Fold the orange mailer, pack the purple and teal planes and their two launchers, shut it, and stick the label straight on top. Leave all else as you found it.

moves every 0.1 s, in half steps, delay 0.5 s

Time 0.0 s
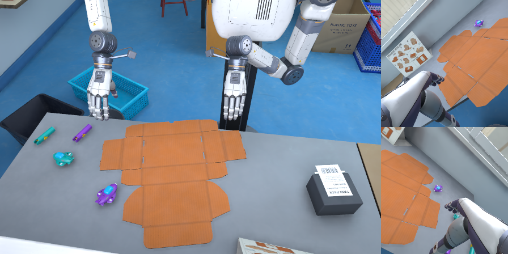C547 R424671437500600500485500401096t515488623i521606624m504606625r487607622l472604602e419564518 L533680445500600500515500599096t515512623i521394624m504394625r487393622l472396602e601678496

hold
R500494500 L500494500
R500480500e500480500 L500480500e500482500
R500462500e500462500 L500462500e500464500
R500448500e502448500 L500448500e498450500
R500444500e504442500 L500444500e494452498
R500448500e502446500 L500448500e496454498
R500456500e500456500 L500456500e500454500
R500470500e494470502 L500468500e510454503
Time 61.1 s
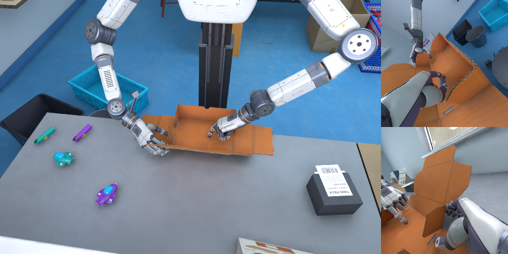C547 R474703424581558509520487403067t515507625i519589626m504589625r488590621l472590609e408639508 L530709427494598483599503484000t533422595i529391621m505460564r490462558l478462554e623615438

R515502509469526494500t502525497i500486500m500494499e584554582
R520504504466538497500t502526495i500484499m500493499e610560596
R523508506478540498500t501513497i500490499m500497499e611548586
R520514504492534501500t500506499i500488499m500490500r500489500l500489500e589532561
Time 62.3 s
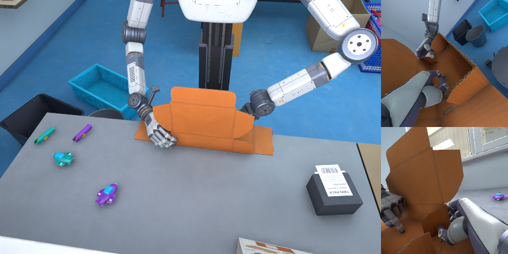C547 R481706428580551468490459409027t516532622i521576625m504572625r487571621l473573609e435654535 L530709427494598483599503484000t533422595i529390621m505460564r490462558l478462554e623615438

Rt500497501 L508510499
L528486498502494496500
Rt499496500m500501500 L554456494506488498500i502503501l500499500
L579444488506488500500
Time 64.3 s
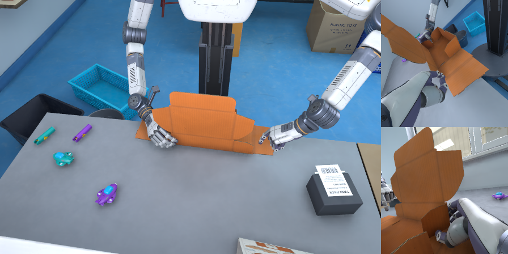C547 R481706428580551468490459409038t517523624i521577626m504574625r487570621l473571609e435654535 L575698406508600499596492475000t533422595i529391622m505460564r490462558l478462555e639597444

L476512532506500522500
L499506542503496510500
L514502557496488502500e553484534
L515500569492478501500
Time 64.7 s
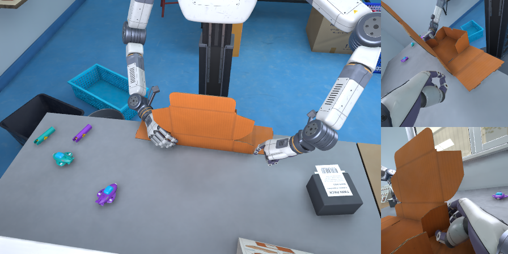C547 R481706428580551468490459409038t517523624i521577626m504574625r487570621l473571609e435654535 L567700395505600508595498468000t533422595i529391622m505460564r490462558l478462555e626603434

L506500578490470501500
L494498579490468501500
L483496569492468499500
L476496558492468495500i501499500e523468512
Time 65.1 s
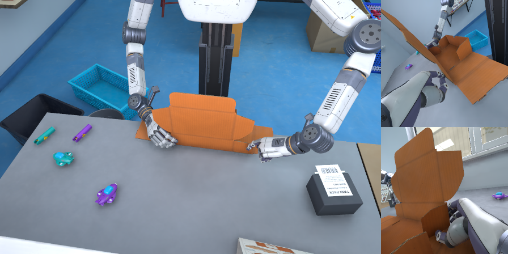C547 R481706428580551468490459409038t517523624i521577626m504574625r487570621l473571609e435654535 L563701401493599511594510468000t533422595i529391622m505460564r490462558l478462555e626608436

L473496546491466493500e503454484
L465494547496472498500e497472484
L459492543500484504500i500499499e510524523
L472496528502488502500i500499499e525566564
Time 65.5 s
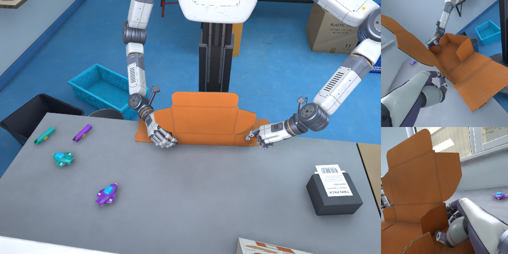C547 R481706429580551468490459409038t518523624i521576626m504574625r487570621l473571609e435654535 L564701414492600504598509484000t533422595i528391622m505460564r490462558l478462555e638604445

L504500502497484492500i500500499e530566578
L516502495495484488500
L506500500495486490500i500501501
L492498505498488494500
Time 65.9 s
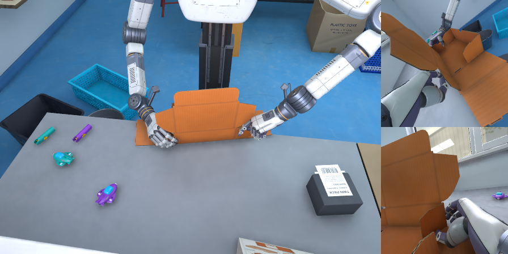C547 R481706428580551468490459409037t518523624i521575626m504574625r487570621l473571609e435654535 L559700424495600497600505505000t533422595i529390622m505460564r490462558l478462555e641597445

L488498507498488496500
L491498509498488496500
L491498511498488496500e501512510
L491498509498490496500
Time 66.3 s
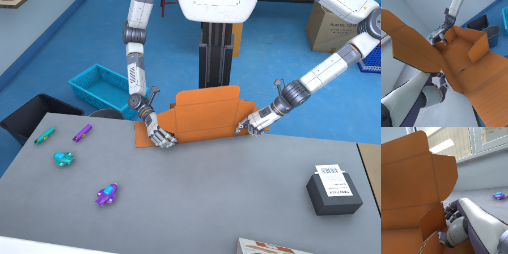C547 R481706429580551468490459409037t517523624i521575626m504574625r487570621l473571609e435654535 L557700427498600496599502515000t533422595i529390621m505460564r490462558l478462555e645608457

L489498509498490496500
L489498509498488496500
L475496516499478490500
L450490524496458478500
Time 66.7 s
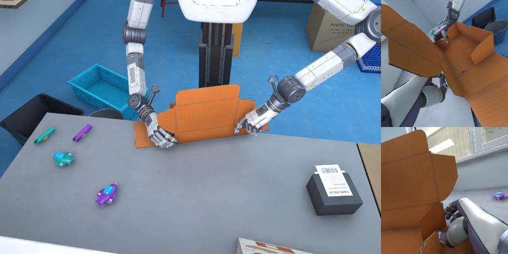C547 R481706428580551468490459409037t518523624i521575626m504574625r487570621l473571609e435654535 L555699428501600495597500523000t533422595i529390622m505460564r490462558l478462555e645610459

Rt498494501i500503500m500503500r500503500l499504501 L432488523496438478500
Rt497490501i500506500m500506500r500512500l499512500 L425490516497428490500
Rl500511500 L434498505500432500500
Rt496493500i500501500m500502500r500506500l500506499 L446502496500442504500e433572513
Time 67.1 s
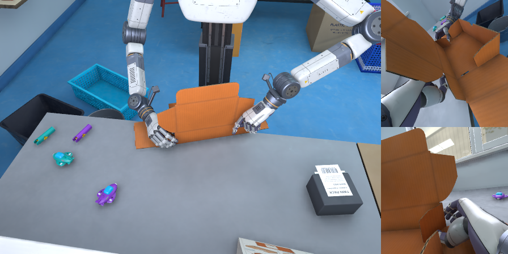C547 R481706428580551468490459409037t518523624i521575626m504574625r487570621l473571609e435654535 L554699430504600494595498530000t533422595i529390622m505460564r490462558l478462555e645613461

Rt495491500i500501500m500501500r500502500l500502500 L457502491498452502500e440556509
Rt494490500m500501500 L467502490496464500500e452540506
Rt494490500 L479502492498478500500
Rt493489500
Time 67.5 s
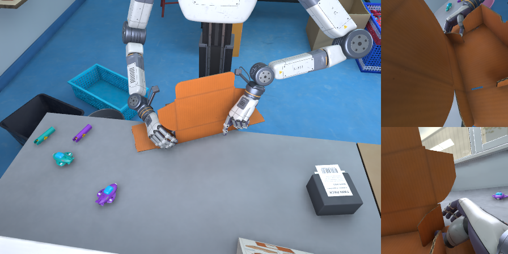C547 R481706428580551468490459409044t519520624i521579626m504579625r487577622l472579610e435654535 L542697434515599498576489564000t533422595i529390622m505460564r490462558l478462555e636629464

Rt492489500 L498502498
Rt492488500
Rt491488500
Rt491487499
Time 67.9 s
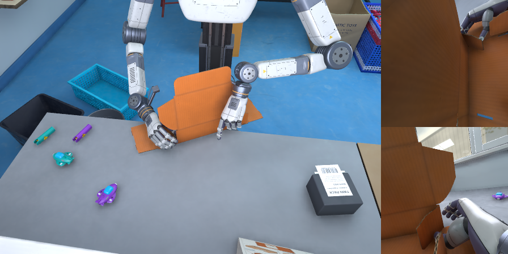C547 R481706428580551468490459409048t519518624i521580626m504580625r487581621l472583609e435654535 L535697433513599502555491583000t533422595i529390622m505460564r490462558l478462555e624641466

Rt490486499
hold
Rt489486499 L510500503500512498500
Rt489485499 L531498512502534498500
Rt488485499 L557498512502560496500
Rt488485499 L575498504502578496500
Rt487484499 L577502490500578502500
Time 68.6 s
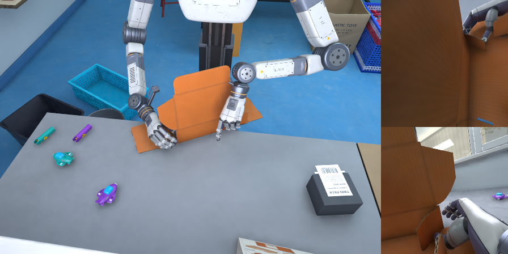C547 R481706428580551468490459409050t518516624i521581626m504581625r487581621l472583609e435654535 L533698432513599502552492585000t533422595i529390622m505460564r490462558l478462555e622642466

L569506481501568514500
Rt487484498 L558510475504556522500
L561508479510532525500
L572504497522492526500
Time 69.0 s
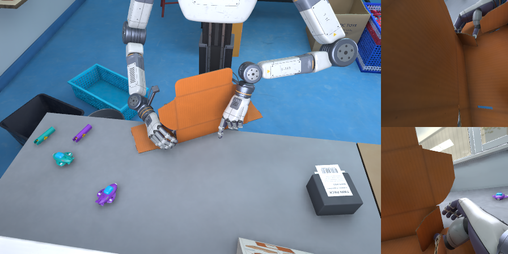C547 R481705428580550468489459409051t517515624i521581626m504581625r487581621l472583609e435654535 L539698434515599500568490573000t533422595i529390622m505460564r490462558l478462555e630636465

Rt486483498 L582504520534460525500
L579504536540446527500
L563504537534450525500
Rt486483497 L538502529522462520500
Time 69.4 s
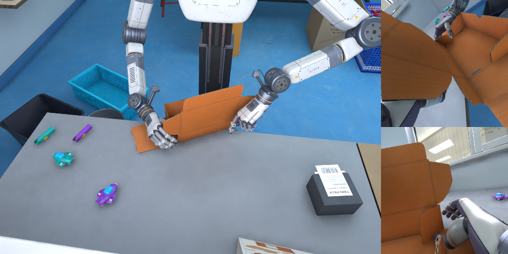C547 R481705428580550468489459409051t517515625i521581626m504581625r487581621l472583609e435654535 L551699432510599494592493539000t533422595i529390622m505460564r490462558l478462555e644617462

L520502521513474515500
L511502517511480511500e506480494
Rt486484497 L511502515509482511500e498470474
Rt486486497 L513502517509480511500e498472476
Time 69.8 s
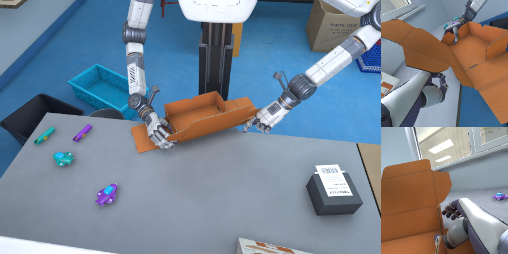C547 R482705428580550468489459409052t516514625i521581626m504581625r487581621l472583609e435654535 L566700435490599512587503549000t533422595i529390622m505460564r490462558l478462555e652605467

L518502525509474515500
Rt487487497 L521504541516460525500
Rt487488497i500499499 L522504554519450535500
Rt487490497 L523506562519442541500
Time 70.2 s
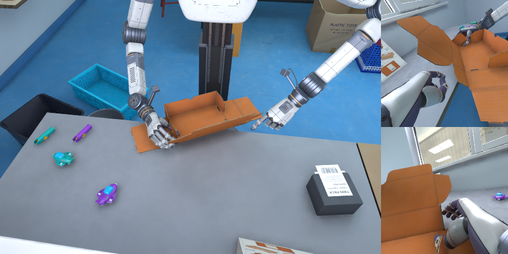C547 R482705428580550468489459409053t516513624i521581626m504581625r487581621l472583609e435654535 L571700440475595520574506567000t533422595i529390622m505460564r490462558l478462555e655599470

Rt487491498 L521506563517442541500
Rt487490498 L521508563517442539500
L519508563517442539500
L519508565519440539500
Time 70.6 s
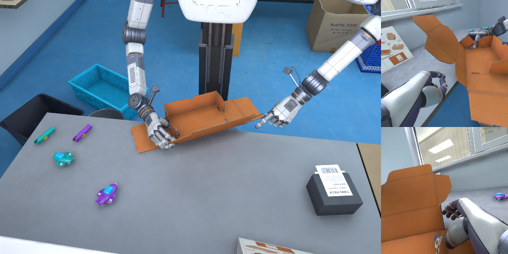C547 R482705428580550468489459409053t516513623i521581626m504581625r487581621l472583609e435654535 L573700444464591520564508577000t533422595i529390622m505460564r490462558l478462555e655595469

L516506553515450533500
L508504529507472517500
Ri500498501 L501502508502490506500
L498500498
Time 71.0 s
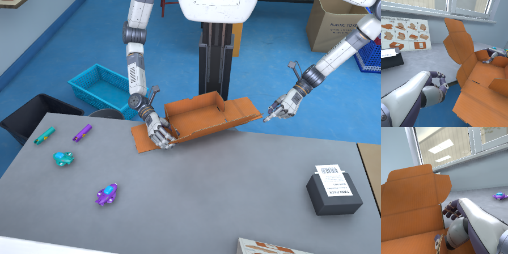C547 R482705428580550468489459409053t515513622i521582625m504581625r487581621l472583609e435654535 L577700456433573510523509597000t533422595i529390622m505460564r490462558l478462555e656599474

hold
Ri501498500
hold
hold
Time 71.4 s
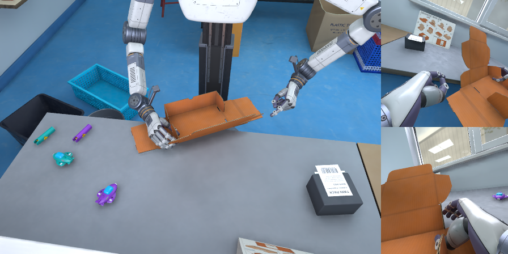C547 R482705428580550468489459409053t515513622i521582625m504581625r487581621l472583609e435654535 L580701465419558493492501600000t533422595i529390622m505460564r490462558l478462555e654607476

hold
Ri500497500 L492498499491516483500
L486496499483530467500
Rt486491499 L482492497477540456500
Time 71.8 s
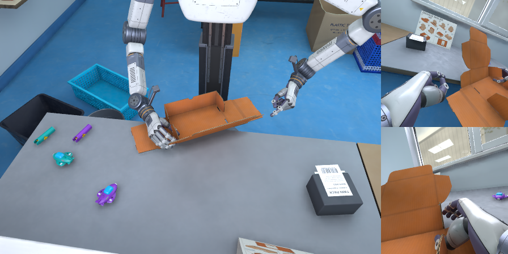C547 R482705428580550468489460409054t515513622i521581626m504581625r487581621l472583609e435654535 L580701466418557491490500599000t533422595i529390622m505460564r490462558l478462555e654607476

L480492500477542456500
Rt486491498i501497499 L480494502476542454500
L480494502476542454500
L478494502476540454500
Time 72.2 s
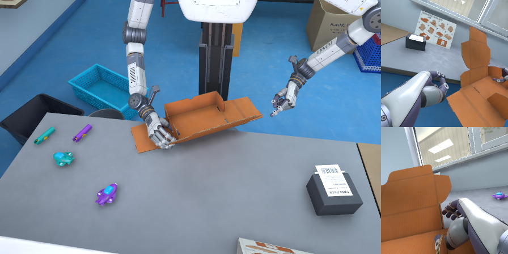C547 R482705428580550468489460409053t515513622i521581626m504581625r487581621l472583609e435654535 L579701466420559493492502600000t533422595i529390622m505460564r490462558l478462555e654607476

L476494502476540454500
L474496502476540454500
L472496504476538454500
L462498503474534452500
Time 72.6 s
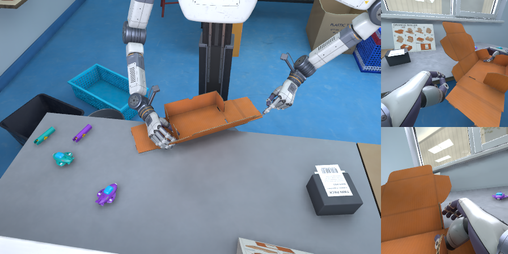C547 R482705428580550468489460409053t515513622i521581626m504581625r487581621l472583609e435654535 L576701466440580501522515596000t533422595i529390622m505460564r490462558l478462555e656601477

L452500504474526450500
L428504500474504454500e433606443
Ri500498501 L406510497477478462500
L393518490482460473500
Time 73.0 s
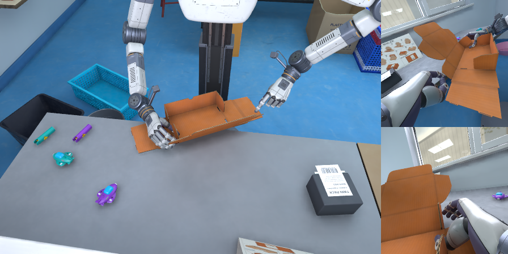C547 R482705428580550468489460409053t515513621i521581625m504581625r487581621l472583609e435654535 L573700466468595500551518584000t533422595i529390622m505460564r490462558l478462555e657599476

L394526482484456479500
L414530474489466487500
L440532471493478490500
L471524468
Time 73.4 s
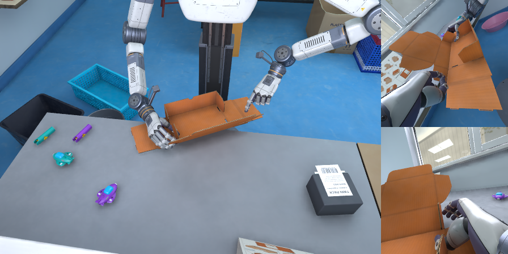C547 R482705428580550468489460409053t515513621i521581625m504581625r487581621l472583609e435654535 L565701466498599487568511572000t533422595i529390622m505460564r490462558l478462555e650610469

L492516469498496498500
R496510502498502502500 L506506469498502500500
R494510502498504502500i500498499 L508502471498508498500
R494510500500508502500 L510498467500514498500
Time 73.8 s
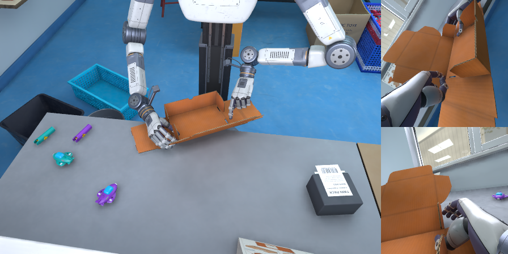C547 R482705428580550468489460409053t515513621i521581626m504581625r487581621l472583609e435654535 L547705463516596479550510586000t533422595i529390622m505460564r490462558l478462555e627638465

R494510498500512502500 L513500461500520496500i499499499e522464468
R494510498500516502500 L514500451500528494500
R492510499498520504500 L516500443500532494500i498498499
R492510499498522504500 L513498435500536494500
